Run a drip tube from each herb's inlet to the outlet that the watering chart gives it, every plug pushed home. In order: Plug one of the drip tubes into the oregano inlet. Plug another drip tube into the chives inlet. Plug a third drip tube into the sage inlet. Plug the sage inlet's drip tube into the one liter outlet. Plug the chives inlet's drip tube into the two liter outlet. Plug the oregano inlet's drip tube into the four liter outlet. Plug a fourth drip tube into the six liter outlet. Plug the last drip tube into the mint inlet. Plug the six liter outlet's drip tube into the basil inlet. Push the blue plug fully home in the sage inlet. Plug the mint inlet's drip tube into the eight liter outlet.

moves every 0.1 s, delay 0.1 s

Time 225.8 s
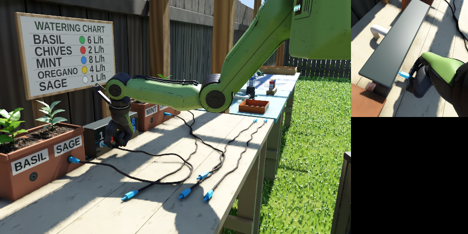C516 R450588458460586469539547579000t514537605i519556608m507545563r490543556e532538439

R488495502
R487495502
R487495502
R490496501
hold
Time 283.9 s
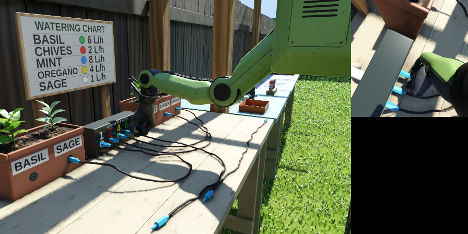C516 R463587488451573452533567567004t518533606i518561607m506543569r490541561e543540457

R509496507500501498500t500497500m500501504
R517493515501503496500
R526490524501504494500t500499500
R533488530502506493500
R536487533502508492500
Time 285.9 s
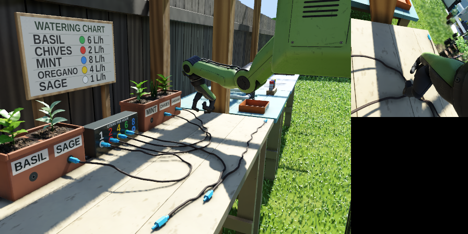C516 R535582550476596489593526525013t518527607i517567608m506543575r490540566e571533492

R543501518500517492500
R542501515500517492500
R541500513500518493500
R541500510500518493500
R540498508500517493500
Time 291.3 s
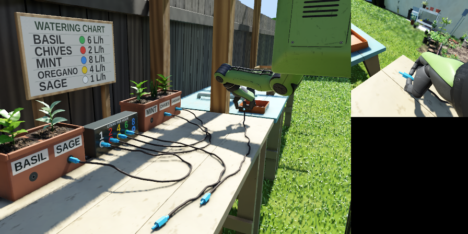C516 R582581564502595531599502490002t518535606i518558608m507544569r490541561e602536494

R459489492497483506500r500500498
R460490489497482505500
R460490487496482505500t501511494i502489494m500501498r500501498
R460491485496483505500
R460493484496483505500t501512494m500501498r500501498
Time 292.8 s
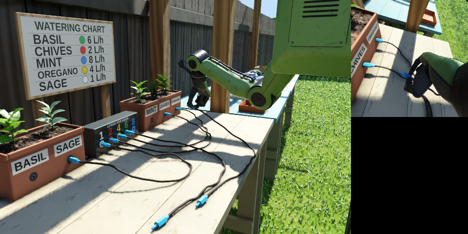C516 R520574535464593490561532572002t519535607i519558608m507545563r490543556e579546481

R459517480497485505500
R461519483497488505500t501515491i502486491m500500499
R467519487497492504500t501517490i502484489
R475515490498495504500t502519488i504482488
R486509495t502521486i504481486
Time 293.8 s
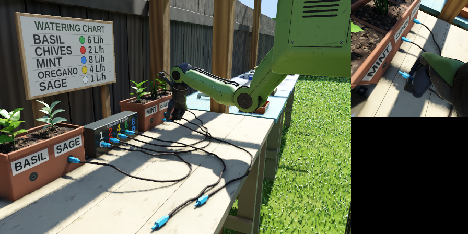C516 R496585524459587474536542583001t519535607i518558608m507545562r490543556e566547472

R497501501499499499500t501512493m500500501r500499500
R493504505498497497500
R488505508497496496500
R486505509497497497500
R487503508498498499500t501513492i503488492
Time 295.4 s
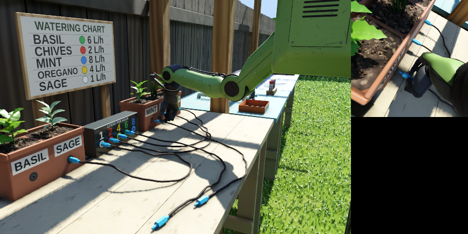C516 R489587529465588467533545583001t518535607i518558608m507545563r490543555e556538477

hold
R496500502
R492500504499501500500
R491499504
R494500503
R495500502500500500500
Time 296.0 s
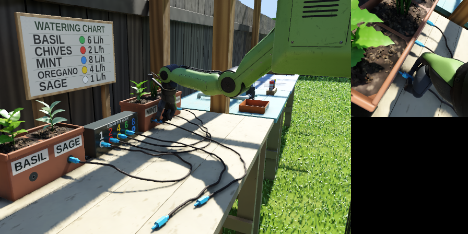C516 R486587530464587466534546582001t518535607i518558608m507545563r490543555e553535478

R495500502
R496499502500500501500
R496499502t502513492i503488492
R496499502t502516491i503485491
R495499502t502518489i502483489
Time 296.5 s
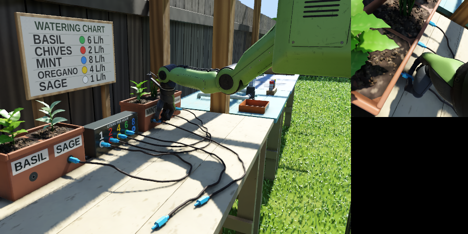C516 R485587531464587466534546582001t518535606i520558608m507545563r490543555e551533479

R495497502t503520487i501481486
R496498502t505522485i504479485
R497499501t505524483i504477483
hold
hold
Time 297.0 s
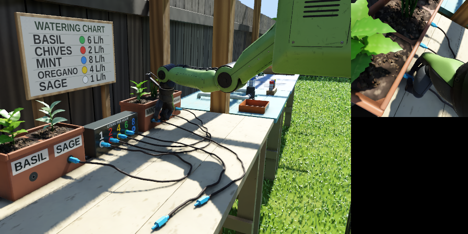C516 R483587531463587466533546582001t516536607i519558608m507545563r490543555e550532479

R498500501i505478484
R499500501t503512493i502488493
R500501501t500499500i500499500
R500501501499500499500t500498500i500502500
R500501501t500497500i500503500
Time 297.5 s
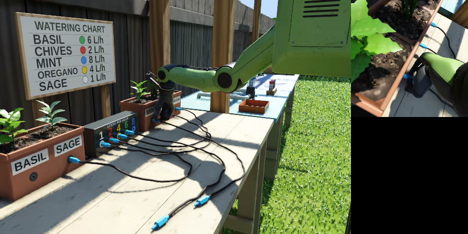C516 R483587532463587466533546582002t516534607i519558608m507545563r490543555e550532479

Rt501496501i500505500
R501501499500500500500t500496501
R504501497500502501500t500498500
R506503495500504501500t501506499i500495500m500498512r500497511
R507503494500505501500t501506499i500495500
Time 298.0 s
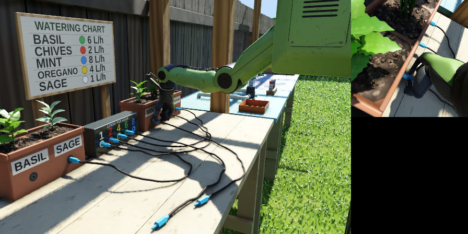C516 R484588531463587466535547581009t517530607i519563608m507545563r490543556e551532479

R507502493500504501500i500495500
R505502495t500499499i500499499
R501501498500501500500t500501498i500497498m500500499r500500499
R497500501t501502498i501496498m500500497r500500497
R496500501t500503501i500496501m499500500r500500501
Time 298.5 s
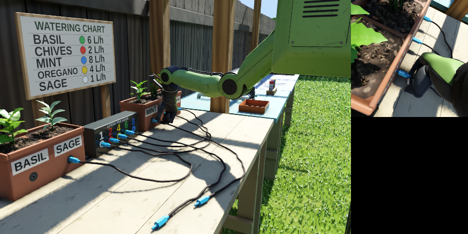C516 R486589529460586468539547579000t517535605i519557607m507543574r490540565e554537477

R497499501t500499501i500501501r500500501
R498499501500500500500t500503499i500498499m500500501
R499500500t501506497i501495496m500500497r500500497
Ri501494497
Rt501506498i501493497m500500497r500500497
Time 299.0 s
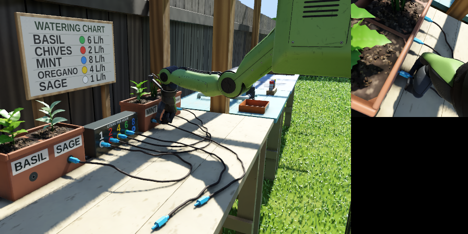C516 R486589529460586468539547579000t517536605i519556607m506543572r490540564e553536477

R499499501t501506497m500500497r500500497
R498498502m500500497
R497498503m500500497r500500497
R495497503m500500497r500501497
R493497502
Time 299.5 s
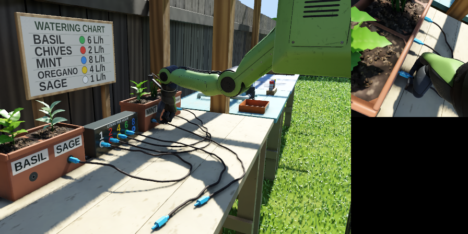C516 R485588530460586468539547579000t517537605i519556608m506543567r490540559e553535478

R491496502500500501500m500500497r500501498
R489496503
R489496504
R491497503500499500500m500501499r500501499
hold
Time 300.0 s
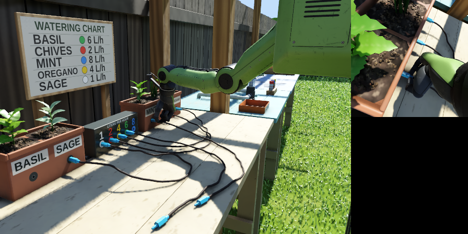C516 R484588530460586467539548578000t516537605i518556608m506543564r490541557e551533479

hold
R496499502500500500500m500501500r500501499
R499500501t502503499i501496497m500500502r500500501
R500500501500500499500t501496500i499504499m500500506r500499505
Rt501491501i499509500m500499509r500498508
Rt501490502i499510501m500500505r500500507
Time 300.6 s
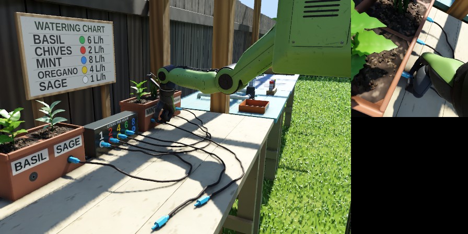C516 R484588530460586467540548578000t517537605i519556608m506544564r490542557e551533479

R501499500t500495501i499505500m500500502r500499505
R509492498502498500500t500497500i500503500m500500503
R518484495504496500500t500499500i500501500
R526479490507493501500
R530477486509491501500m500500501
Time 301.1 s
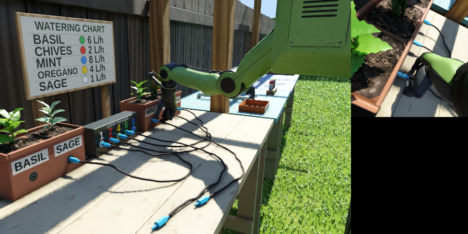C516 R487585530461587469538546581013t517527606i518567608m506543573r490540566e555537478

R532479480511488502500
R532482475512486503500
R532486471512485503500
R532489468512485503500
R532493465511485502500
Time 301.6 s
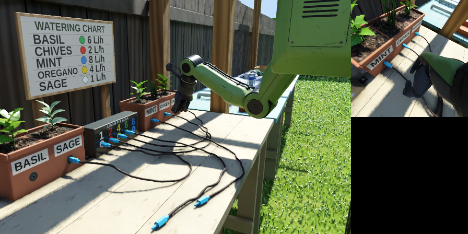C516 R504574520463590479517529594013t518527607i517567608m506543574r490540566e576552469

R531497463511484502500
R531499461510483502500
R532501458509483502500
R532504455508483502500
R532507454507483501500
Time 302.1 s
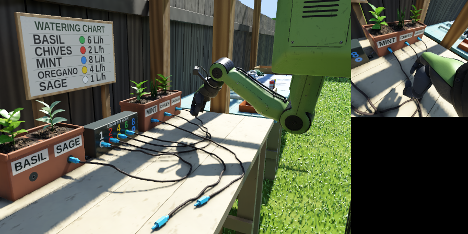C516 R521572501464592487488510599013t518527607i517567608m506543574r490540566e602560455

R530510455505484501500
R526514457503486502500
R520517464502489502500
R515518473501492502500
R508514484501495502500
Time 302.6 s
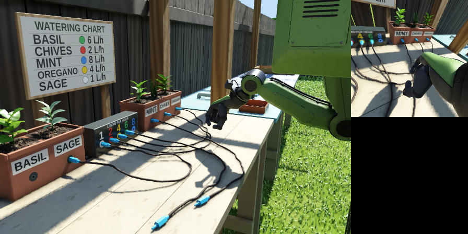C516 R536578479465593486462499592013t518527607i517567608m506543574r490540566e628557436

hold
R500502499
hold
hold
B495500495
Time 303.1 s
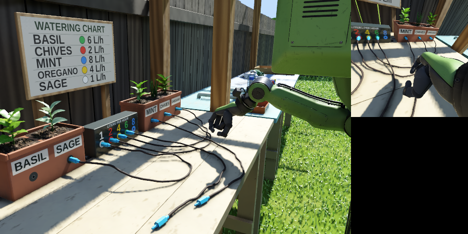C516 R538582475464592486458498591013t518527607i517567608m506543574r490540566e633555431

B483500484
B468501472
B454501464
B445501457
B441502451
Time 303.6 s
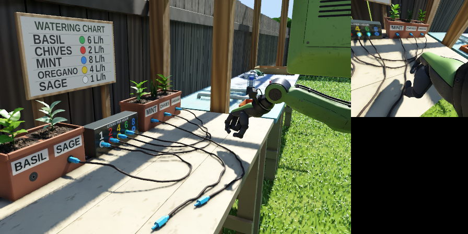C516 R556582473464592489467498594013t518527607i517567608m506543574r490540566e646555419

R500500500 B442502448
B447501453
B456500461
B469500472
B484499485
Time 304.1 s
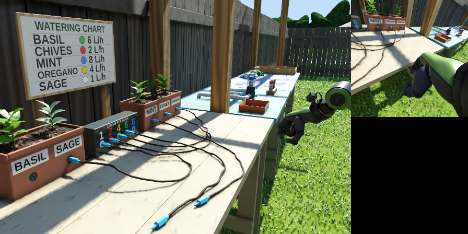C516 R595581458462592496484498599013t518527607i517567608m506543574r490540566e674555390

R496501502 B492499502
B489499516
B478498532
B467498548
B458497560
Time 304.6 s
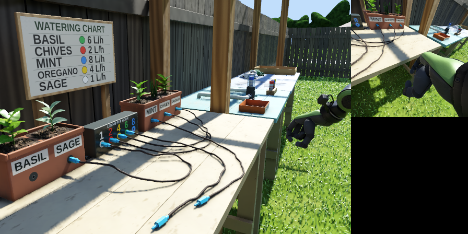C516 R597582452462592494482498598013t518527607i517567608m506543574r490540566e678555385

R501499499 B452496568
R499500501 B449496572
B450496571
B453496566
B459497558
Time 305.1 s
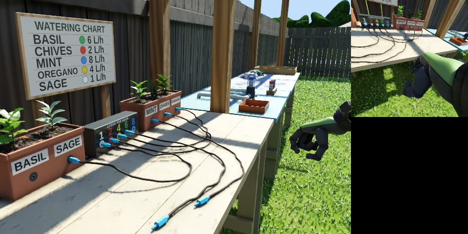C516 R593582426464592486458498591013t518527607i517567608m506543574r490540566e687555381

B467498545
B477498531
R499501501 B489499515
B501499508
R499501501 B513499515
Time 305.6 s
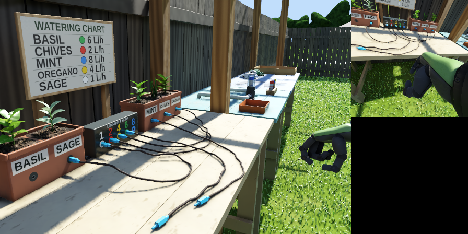C516 R595581410467592480445498583013t518527607i517567608m506543574r490540566e694555380

R498501501 B525500532
R497501500 B536501549
B546502561
B553503569
B558503576
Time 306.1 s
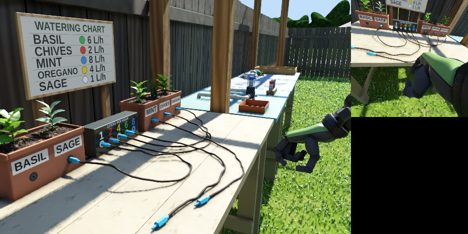C516 R573581407469592477436498576013t518527607i517567608m506543574r490540566e675555389

R499500499 B561504579
B562504580
B559504577
B554504571
B548503562
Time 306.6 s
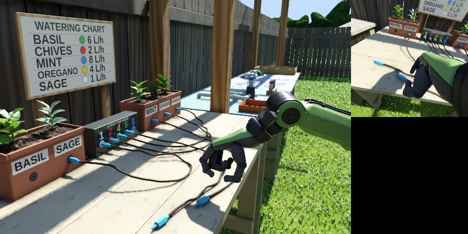C516 R525582391477592469417498556013t518527607i517567608m506543574r490540566e629555401

B539503550
B529502536
B517501521
R503499501
hold
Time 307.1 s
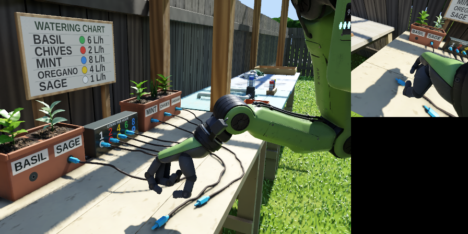C516 R499582375483592466409498542013t518527607i517567608m506543574r490540566e600555402

hold
hold
hold
R499500500
hold
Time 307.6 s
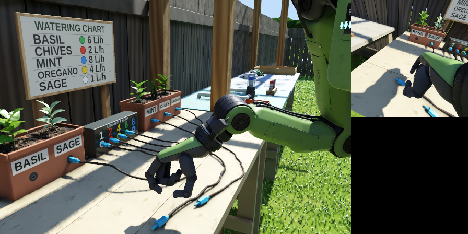C516 R500582375482592466409498542013t518527607i517567608m506543574r490540566e601555402

hold
hold
hold
R496512495500499499500
R494524491500498498500
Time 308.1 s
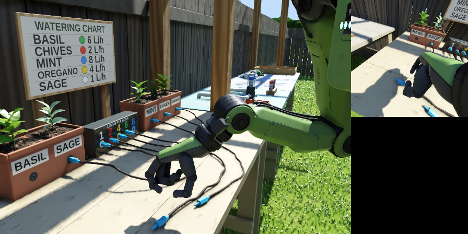C516 R500582375482592466409498542013t518527607i517567608m506543574r490540566e601555402

R494527491500498497500
R495524494500499497500
R497520497500499498500
R499516499t500503500i500497500
R500511500500500499500t500504498i500496498m500500499
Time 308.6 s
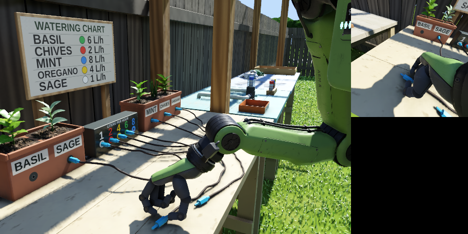C516 R497594372487593466408502540013t518527607i517567608m506543574r490540566e599557395

R501507500t500502500i500498500m500500501
Rt500504499i501496499m500500499r500500499
Rt500508497i501492497m500500497r500500497
Rt501512495i502488495
Rt502518491i503483491m500500497r500500497
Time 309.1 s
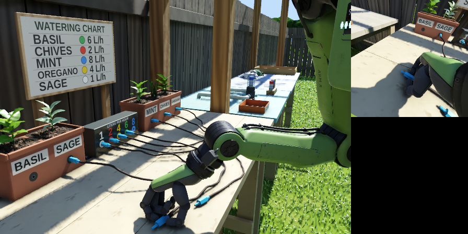C516 R498597372488593466408502540004t518533605i518561606m506543573r490540565e599557394

R499499500t503520489i504482489m500500497r500500497
R495490501499502499500t503521489i504481489m500500497
R489480502498505498500t503521488i504479487m500500497r500500497
R483472503495510498500t502517489i504482489m500500497
R479468504493514497500t502513492i503486491m500500497r500501497
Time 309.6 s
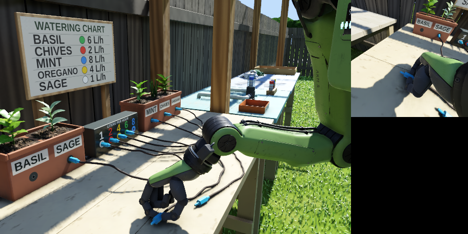C516 R496593372488593465410504543000t518537605i518559607m506543568r490540560e596558395

R477470505492516497500t501509495i502489494m500500497r500501497
R476474506492517497500t501510494i502488493m500500497
R476478507492517498500t502513492i503486491m500501498r500501499
R476480508492517498500
R477484509492518497500m500501499r500502499
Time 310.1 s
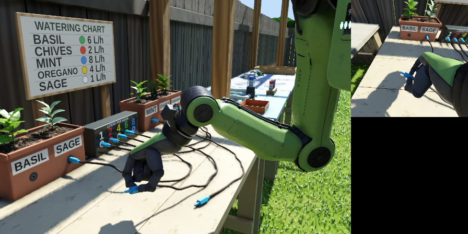C516 R483578375481588456426516565000t518536605i518559607m506544563r490542556e578561397

R476487509492518497500t501509495i502490494m500501499
R476489508493517497500t501508495
R476491508493517496500
R477494508493518496500m500500501
R477496508493518496500t501509496
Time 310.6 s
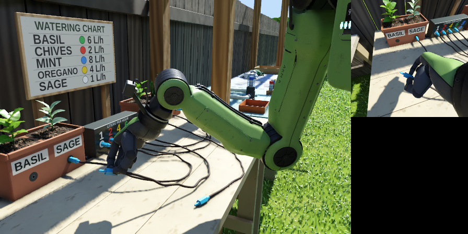C516 R471571379471583452451530582001t518536605i519558607m506545562r490543555e561561397

R477498508493518496500t501510495i501490494
R476500509494517495500t501509496i501491495
R477503509494517494500
R477504508494518494500
R477506508494518494500
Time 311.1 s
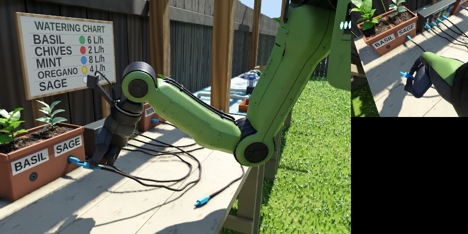C516 R458571383462580453482544588001t518536605i519558607m506545563r490543555e545557395

R477508509495518494500
R476510510496518494500
R475513511496517494500
R473517512497516494500t502510495i502489493
R471519513497515495500t502512494i503487492
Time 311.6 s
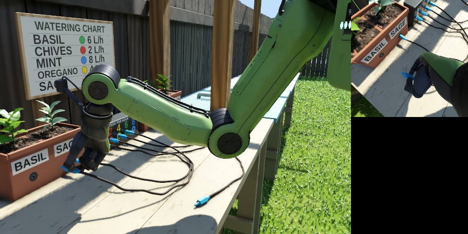C516 R445576388456580458516553583001t518536605i519558607m506545563r490543555e531551393

R473519513498512496500t502515492i503485490
R478517511499507498500t502517490i504483488
R487510507500503499500t503519488i505481486
Rt503521486i505480484
Rt503520488i505481486
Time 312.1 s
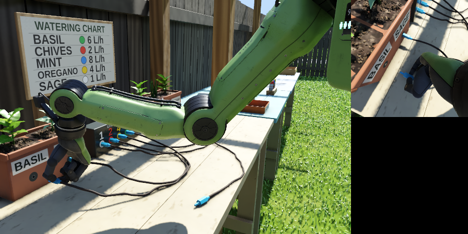C516 R432585393455581463534554577001t518536605i518558607m506545563r490543555e519544392

Rt502516491i503484489m500500499
Rt502511494i503488492m500501498r499501499
Rt501508496i502491494
Rm500500501
Rm500499501r500499500
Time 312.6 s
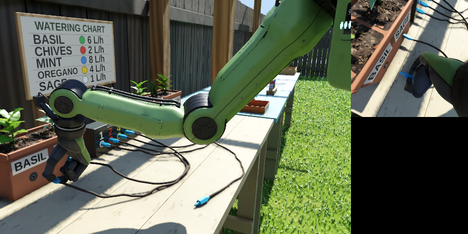C516 R432585394455581463534554577002t518536605i520558607m506546561r489544555e519544392

hold
hold
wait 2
R494503503500500499500
R489506507500500498500
R486506508500500498500
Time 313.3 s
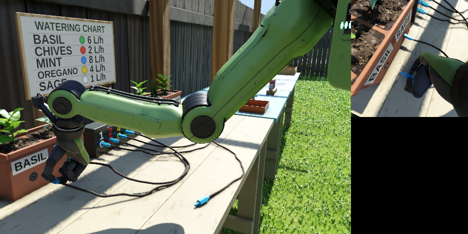C516 R432585394455582463534554577001t518536605i519558607m506545562r489543555e518543392

R487504508500500498500
R489502506
R492500505
hold
hold
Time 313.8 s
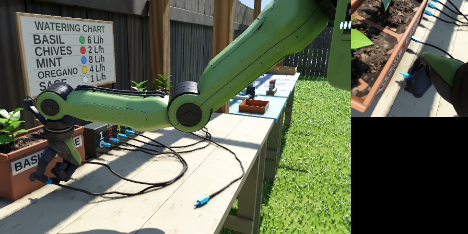C516 R425587398457583463536553577001t518536605i519558607m506545562r489543555e511537392

hold
R500500500
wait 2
R500500500
hold
R499500500
R496500502500500499500
R493500503500500498500
R492499504
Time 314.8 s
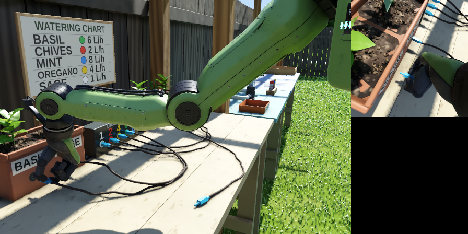C516 R425587398457583463536553577001t518536605i519558607m506545562r489543555e510536392

R493500503
R494499503500500500500
R496499502t502508497i501490494r500500501
R497499502
R497500502
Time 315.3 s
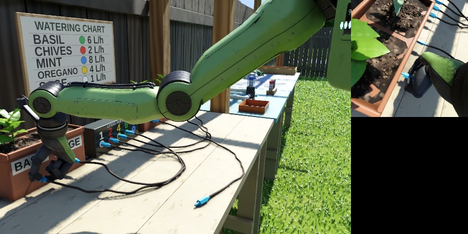C516 R421587400459583463537552577001t518535605i519558607m506545562r489543555e506531392

R496500502
R496500502t503511495i503488492m500500501
R496500502t503514493i503486490
R496499502t504516492i504484489
Rt504518490i504482487
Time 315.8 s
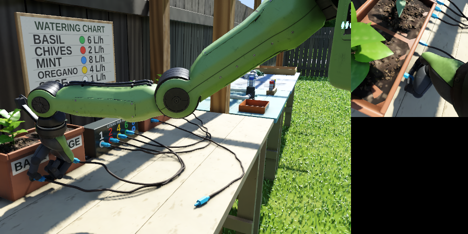C516 R420587400459583463536553577001t518535606i519558607m506545563r489543556e505529392

Rt504521488i505481485
Rt504522487i505480484
hold
Rt503516491i504485489
R499501501t501505498i501495498
R500501501t500499500i500501500
Rt500497500i500502500
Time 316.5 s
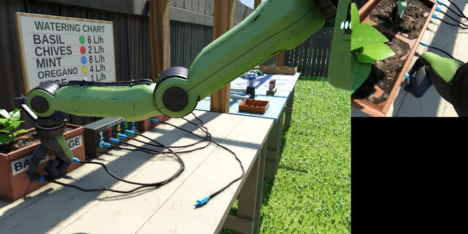C516 R420587400459583463536553577001t518535606i518558607m506545563r489543556e505529392

R500500500t500496501i499503500
hold
R501500499t500498500i500502500m500499503r500499502
R504501497i500502500m500499507r501498506
R507502495500501501500t500505500i501496500m500499511r501497510
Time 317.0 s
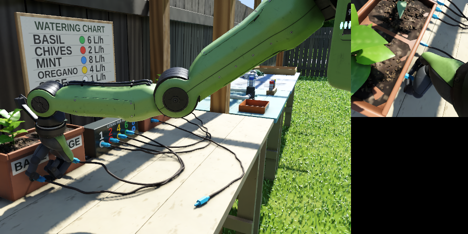C516 R420587401459583463536553577007t518532606i518562607m506545563r489543556e505529393

R509503494t500504501i500496501
R509503495500501501500t500504500i500496500
R506502496t500499499i500500499m500500501
Rt500502498i501497498m500500498r500501499
R498500500t500503498i501496498m500500497r500500497
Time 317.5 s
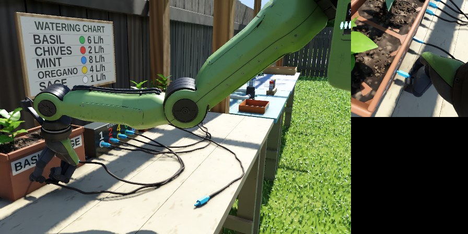C516 R424588398457583464537553576001t518535606i518559607m506544574r490540566e509535392

R496500501t500503501i500496501m500500501r500500501
R497499501t500498501i499501501m500500502r500500501
Rt500501500i500498500m500500501
Rt501505497i501495497m500500497r500500497
Rt501507497i501493497
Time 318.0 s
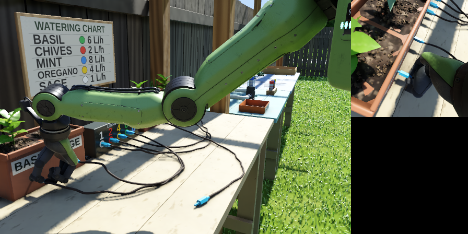C516 R423588398457583463537553576000t517536606i518557608m507543574r490540566e509534392

Ri501494497m500500497r500500497
R499499501m500500497r500500497
R498498502i501494497m500500497r500500497
R496497502t501506497m500500497r500500497
R494497502m500500497r500501497
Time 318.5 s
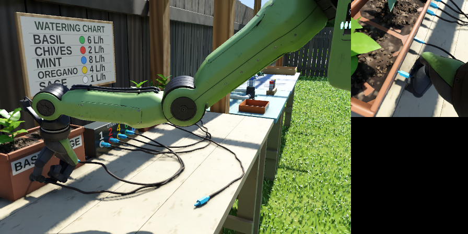C516 R423588399457583464537553576000t517537605i519556607m507544569r490540561e508534392

R492497502
R491497503m500500497r500501498
R490497503
R489497503500500501500
Rm500501498r499501499
